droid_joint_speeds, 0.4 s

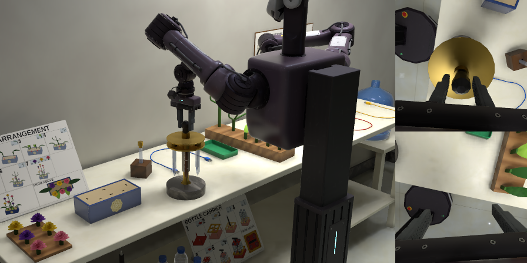R joints 120 61 -118 118 -82 12 124, 419 -275 273, 0 0 -100, 34 -94 0, 110. L joints 126 18 -129 102 -58 28 -88, 480 88 275, -1 0 -100, 98 20 -1, 41. Torso joints 760. Base. Camera -1034 1297 967, 72 -60 -35, -64 -77 0

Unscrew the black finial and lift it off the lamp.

[0.01, 0.00, 0.01, 0.00, -0.01, 0.01, 0.00, 0.00, 0.03, -0.01, -0.02, 0.01, 0.02, 0.02, -2.02, 0.63, -0.005, 0.000, 0.000, 0.000]
